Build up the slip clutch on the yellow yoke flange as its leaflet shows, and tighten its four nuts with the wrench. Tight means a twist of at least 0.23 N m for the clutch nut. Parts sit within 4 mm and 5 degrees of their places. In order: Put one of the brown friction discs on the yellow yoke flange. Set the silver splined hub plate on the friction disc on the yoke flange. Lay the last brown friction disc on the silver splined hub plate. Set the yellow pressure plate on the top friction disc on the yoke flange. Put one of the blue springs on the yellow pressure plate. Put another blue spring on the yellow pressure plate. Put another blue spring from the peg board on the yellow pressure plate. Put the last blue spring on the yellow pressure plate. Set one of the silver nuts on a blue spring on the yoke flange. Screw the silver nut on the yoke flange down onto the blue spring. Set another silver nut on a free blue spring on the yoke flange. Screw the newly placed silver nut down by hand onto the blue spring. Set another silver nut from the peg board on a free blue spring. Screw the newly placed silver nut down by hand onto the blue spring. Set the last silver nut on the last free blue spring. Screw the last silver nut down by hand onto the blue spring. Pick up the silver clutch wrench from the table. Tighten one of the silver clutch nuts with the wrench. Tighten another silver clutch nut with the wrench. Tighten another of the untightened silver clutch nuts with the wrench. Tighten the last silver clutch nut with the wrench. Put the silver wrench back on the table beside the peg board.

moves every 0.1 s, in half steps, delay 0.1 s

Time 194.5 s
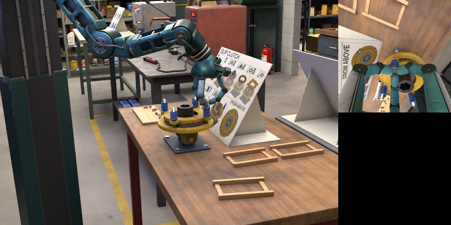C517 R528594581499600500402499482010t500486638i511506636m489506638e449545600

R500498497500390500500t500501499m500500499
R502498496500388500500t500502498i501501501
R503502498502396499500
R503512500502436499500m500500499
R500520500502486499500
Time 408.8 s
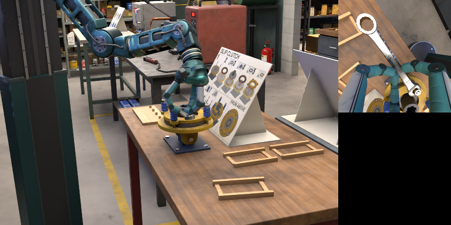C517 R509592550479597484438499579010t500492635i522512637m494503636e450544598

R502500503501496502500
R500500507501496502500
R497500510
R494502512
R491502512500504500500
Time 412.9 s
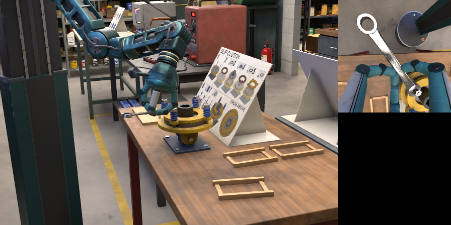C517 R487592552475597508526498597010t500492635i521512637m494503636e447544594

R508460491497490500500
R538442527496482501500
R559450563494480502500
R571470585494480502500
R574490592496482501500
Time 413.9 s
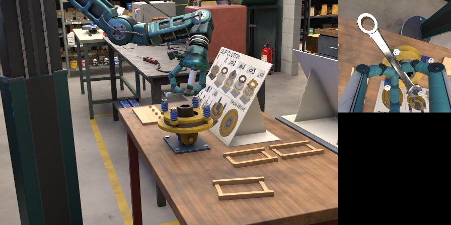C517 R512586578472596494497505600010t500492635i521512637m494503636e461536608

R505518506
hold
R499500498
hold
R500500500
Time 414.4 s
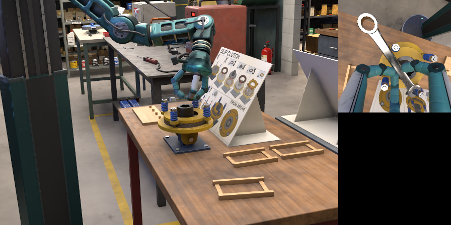C517 R513590579472596494496505600010t500492635i521512637m494503636e463535609

hold
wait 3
R499502506500498503500
R500504510499498506500
R503502510501498504500
R504500509501498502500
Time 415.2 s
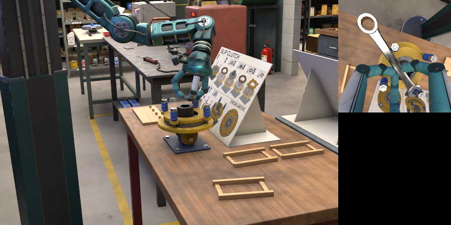C517 R513590580470595493495506600010t500492635i521512637m494503636e464534610

R506500508500494500500
R508498504500492500500
R510498500500490500500
R510498500500490500500
R510500500500490500500
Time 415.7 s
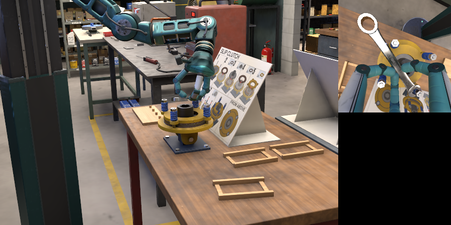C517 R515590582470595492489505599010t500492635i521512637m494503636e465533611

R513500500500490500500
R511498502500488500500
R511498502500486500500
R511500502500486500500
R511500502500488500500
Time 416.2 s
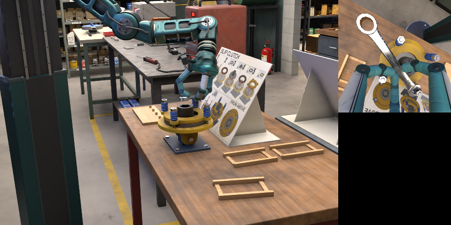C517 R518590582471595488478505597010t500492635i521512637m494503636e465532612

R511498502500488500500
R512498503500486500500
R511498504500486497500
R509500506500486497500
R505500504500490500500
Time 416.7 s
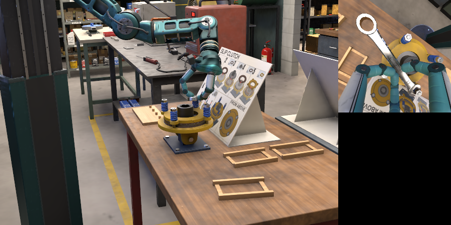C517 R521590582473595485466505594010t500492635i521512637m494503636e465532613

hold
R502498499500498500500
hold
hold
R498500501500498500500
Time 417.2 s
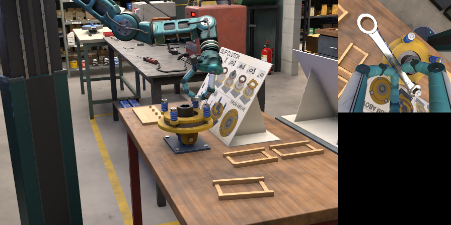C517 R522591583474595483461505592010t500492635i521512637m494503636e465533613

R500500503
R500500507
R500498510
R498500511
R494502512
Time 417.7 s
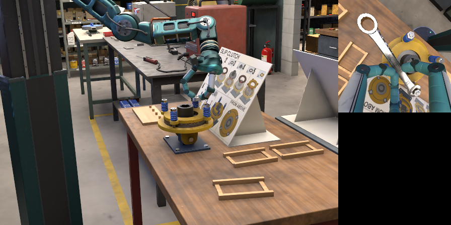C517 R522591584474595483460505592010t500492635i521512637m494503636e464533614

R486502508500514500500
R480500503500528500500
R476498501500534500500
R473500500500534500500
R474500502500534500500
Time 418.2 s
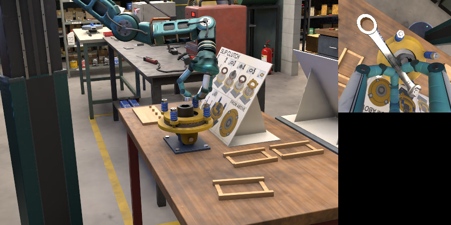C517 R518591586472595488476505597010t500492635i521512637m494503636e464533614

R474498505500532500500
R472498506501534502500
R472500509501534502500
R473500510498532501500
R476500511498530501500
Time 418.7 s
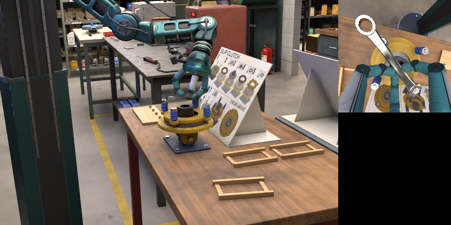C517 R512591587470595497507505600010t500492635i521512637m494503636e465533612

R482500509501520502500
hold
hold
hold
hold
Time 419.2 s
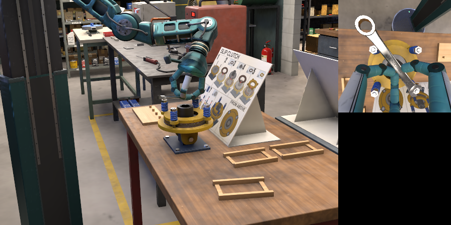C517 R509591589469595502522505597010t500492635i521512637m494503636e465533611

R500498500500490500500
R506498498500484500500
R505500496500488500500
R502498496
R498496491
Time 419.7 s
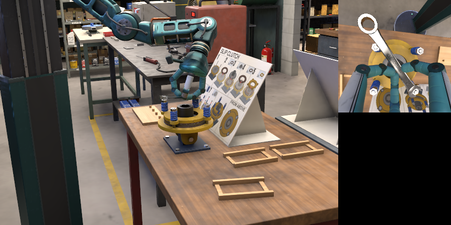C517 R510591588469595499514505599010t500492635i521512637m494503636e465533612

R496496488
R497498490
hold
hold
R500498500
hold
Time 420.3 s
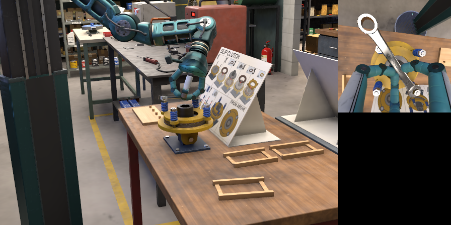C517 R509591586469595499514505599010t500492635i521512637m494503636e464533611

hold
R496498488
R492498479
R491500474
R494500475500498500500
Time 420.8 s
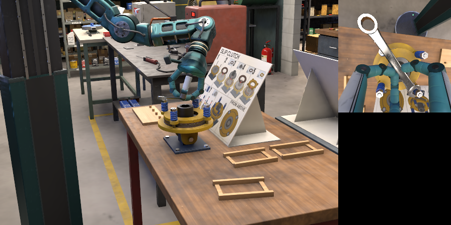C517 R508591583469595499514505599010t500492635i521512637m494503636e463534610

R510498480500484500500
R529498488500470503500
R538498494500462503500
R539498496500462500500
R538498497500462500500
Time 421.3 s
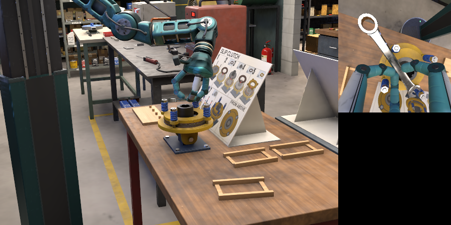C517 R514591579469595493491505600010t500492635i521512637m494503636e465532609

R538498497500462500500
R537498500499462498500
R538500504499462498500
R537500510500462497500
R534498512502466499500
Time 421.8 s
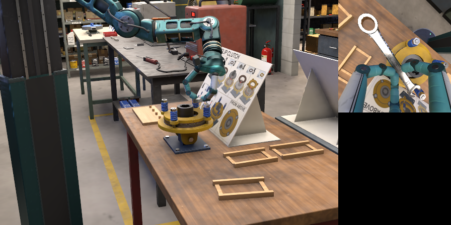C517 R524590579473595482457505590010t500492635i521512637m494503636e467530611

R519498508500478500500
hold
R500500500
hold
hold
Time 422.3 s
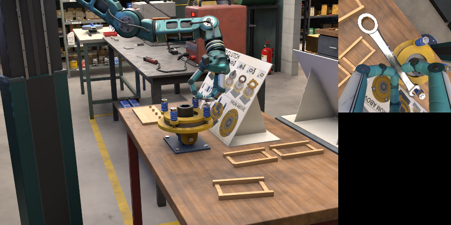C517 R528590580476595478445505583010t500492635i521512637m494503636e467530612

hold
R495500504501500502500
R493500508502502503500
R494500509501500502500
R497498510500498500500
R500500510500494503500
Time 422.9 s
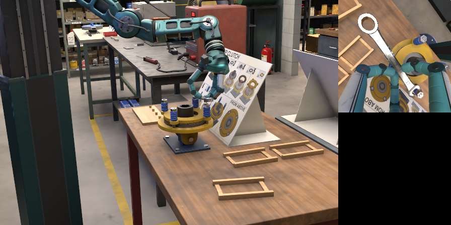C517 R527591581475595479445504584010t500492635i521512637m494503636e467531613

R506498508500490503500
R510498507500490500500
R509500506502490499500
R509500506500490500500
R509498506499490498500
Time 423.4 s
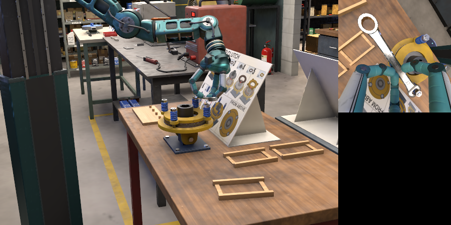C517 R529591583476594477438503579010t500492635i521512637m494503636e466531614

R510498507499488498500
R509500506500486500500
R510498507500486500500
R509498508500488500500
R509498508500488500500
